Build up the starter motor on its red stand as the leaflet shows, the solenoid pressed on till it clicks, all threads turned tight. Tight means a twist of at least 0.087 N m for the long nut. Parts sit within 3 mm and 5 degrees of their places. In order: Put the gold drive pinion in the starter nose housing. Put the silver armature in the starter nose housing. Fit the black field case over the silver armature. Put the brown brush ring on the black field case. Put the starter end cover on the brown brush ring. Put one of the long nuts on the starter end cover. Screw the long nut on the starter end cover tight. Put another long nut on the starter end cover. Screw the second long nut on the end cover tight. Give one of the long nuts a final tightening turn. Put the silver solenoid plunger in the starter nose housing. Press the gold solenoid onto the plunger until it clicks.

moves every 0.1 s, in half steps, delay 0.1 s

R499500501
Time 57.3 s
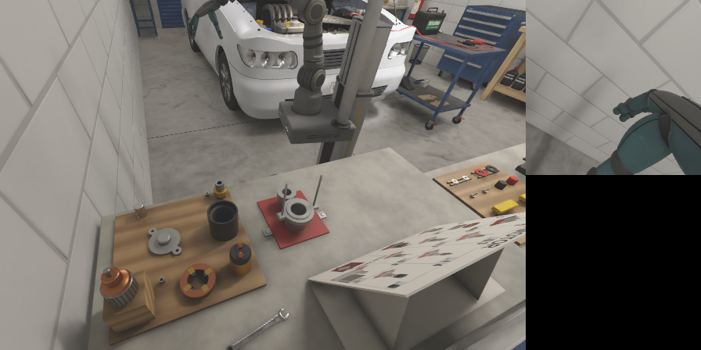C542 R454557498500600500401500486081t513490603i518589604m503590605e550537526

B502499503
B506498509
B511495518
B518493528
B524490538
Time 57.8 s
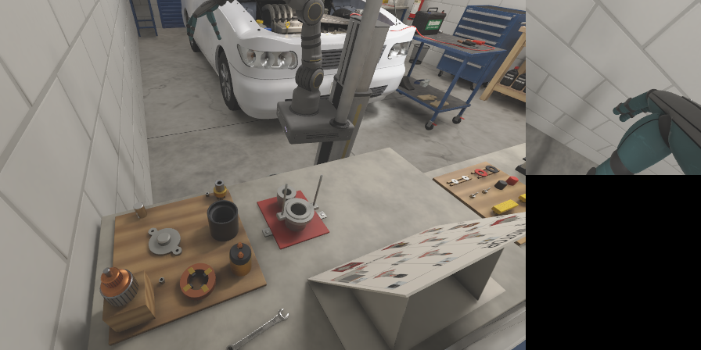C542 R452557493500600500402500481081t513490603i518589604m503590605e546537526

B530489546
B534487554
B539486562
B543484568
B547483573
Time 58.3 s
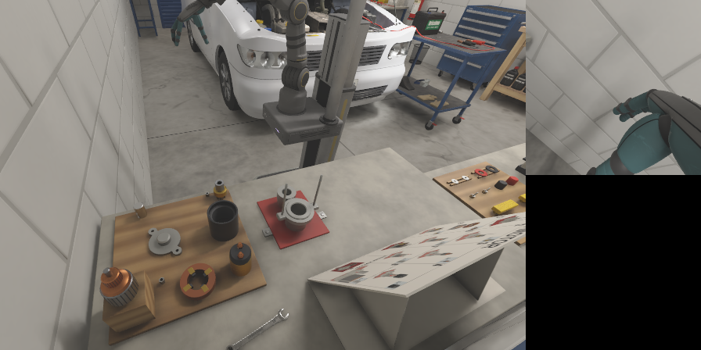C542 R443557472500600500408500461081t513490603i518589604m503590605e529537523

B550483578
B552482582
B553482584
B554481584
B554481584
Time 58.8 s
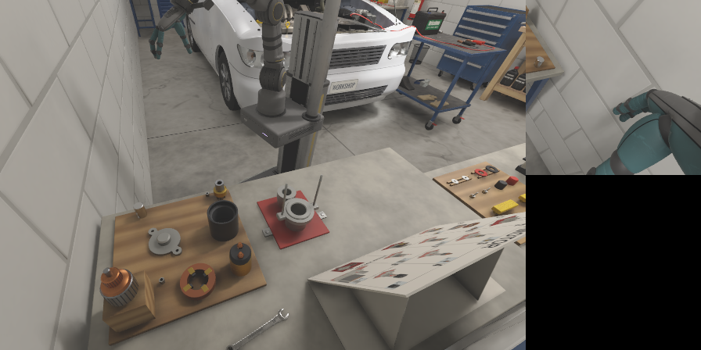C542 R438557439500600500423500436081t513490603i518589604m503590605e505537513

B554481584
B552482582
B550483578
B547484574
B544485569
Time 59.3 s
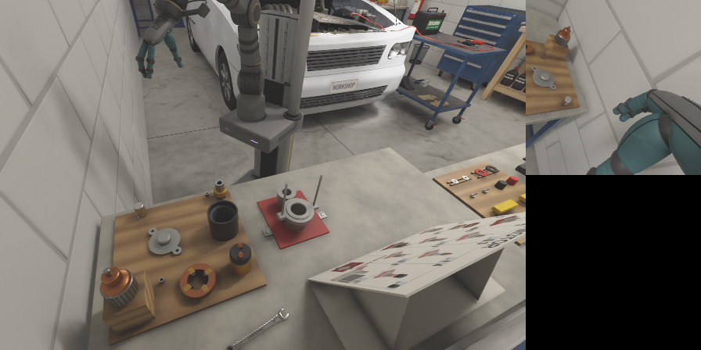C542 R443557406500600500445500417081t513490603i518589604m503590605e486537496

B540486562
B535487555
B530488547
B524490539
B518493530
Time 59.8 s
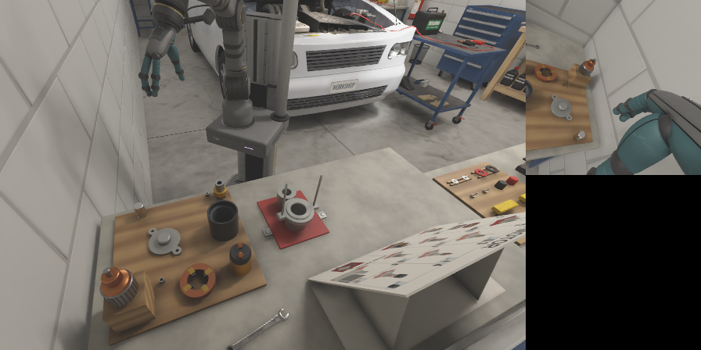C542 R451557386500600500462500408081t513490603i518589604m503590605e476537483

B512495520
B507497510
hold
hold
hold
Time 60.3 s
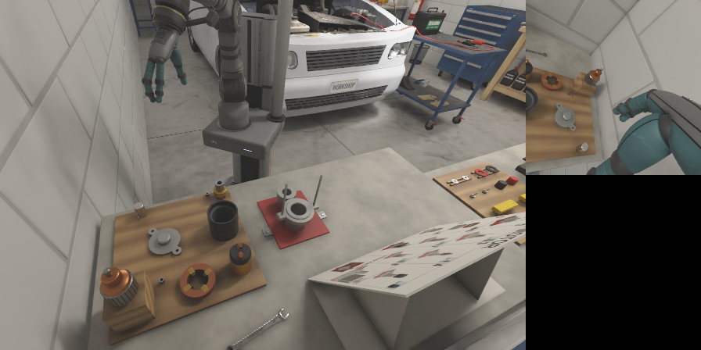C542 R453557382500600500465500406081t513490603i518589604m503590605e475537480

B502499504
B508497513
B515494525
B523491537
B529488548
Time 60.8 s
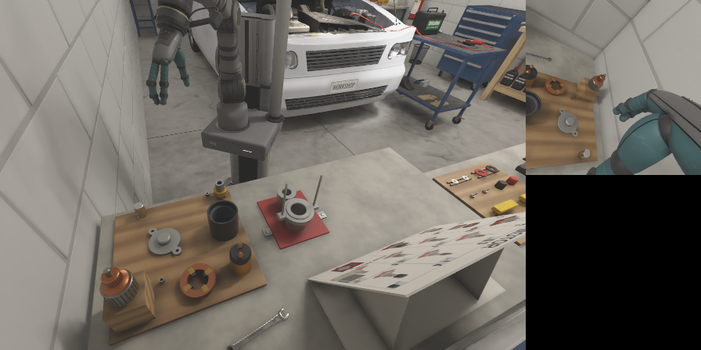C542 R458557377500600500471500404081t513490603i518589604m503590605e473537475

B535486558
B540484567
B545483574
B548483578
B549483580
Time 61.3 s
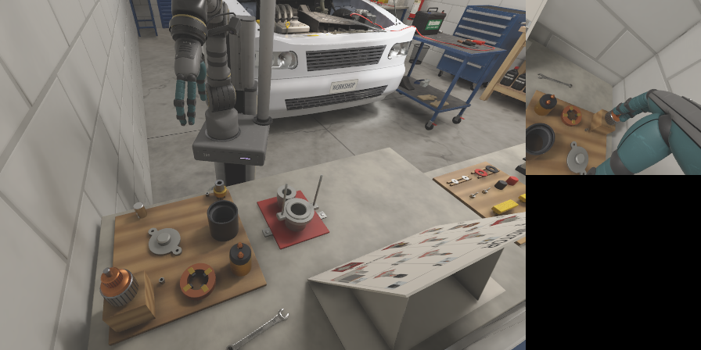C542 R478557354500600500498500400081t513490603i518589604m503590605e466537456

B549483581
B547483579
B545483575
B541484568
B537486561
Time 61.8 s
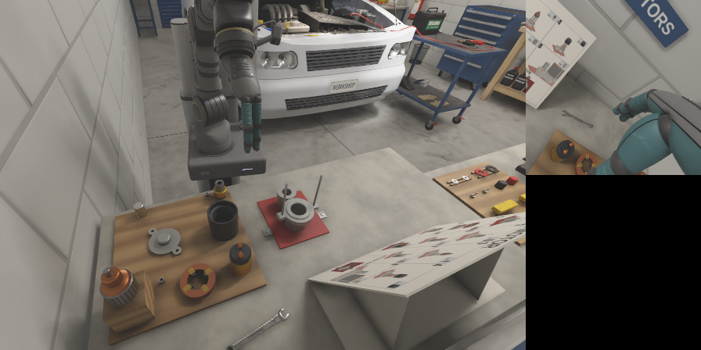C542 R502557340500600500523500403081t513490603i518589604m503590605e466537433

B531488551
B524490540
B516493528
B509497516
hold
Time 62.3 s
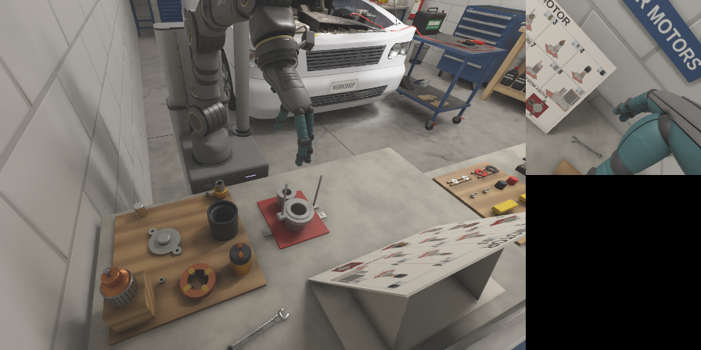C542 R515557335500600500536500407081t513490603i518589604m503590605e467537423

hold
hold
hold
hold
hold
R499492499e500492500
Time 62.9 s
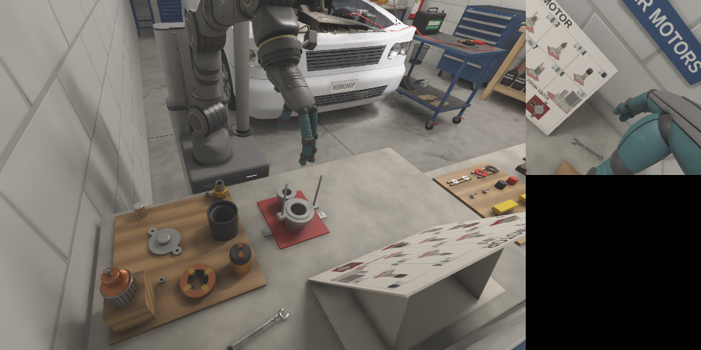C542 R516557335500600500536500407081t513490603i518589604m503590605e468537423

R499478499e500478500
R499458499e501462499
R499444499e503452497
R499438499e503450497
R499444499e501450499
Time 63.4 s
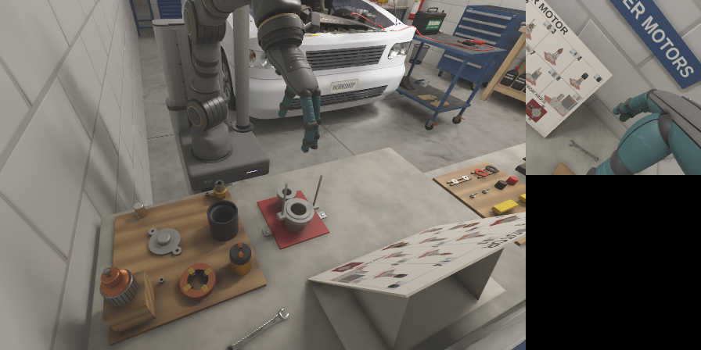C542 R516546335500600500536500407081t513490603i518589604m503590605e468529422

R499446499e501450499
R499450499e500450500
R500450497e500450500
R500452497e500450500
R499452499e500450500
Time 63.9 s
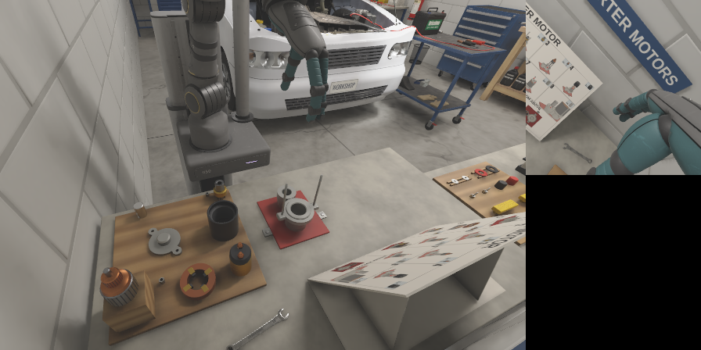C542 R516536335500600500536500407081t513490603i518589604m503590605e468518422

R499456499e497450503
R499466499e496452504
hold
R499494499
hold
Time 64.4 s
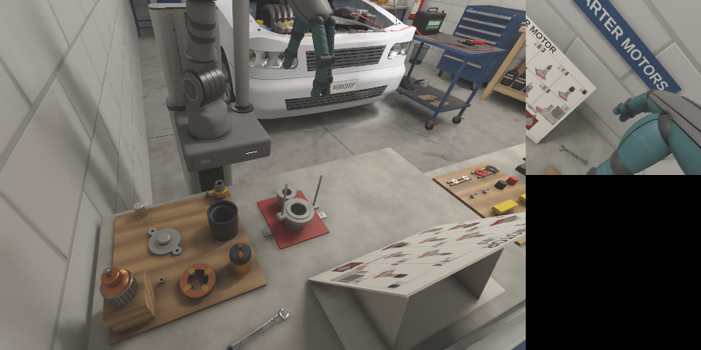C542 R516530335500600500536500407081t513490603i518589604m503590605e467510423

hold
hold
hold
R496504502500476500500t500504501i500497501m500496500
R492512506500450500500t500509501i500491501m500491500
R485518510500426500500t500511501i500489501m500488500
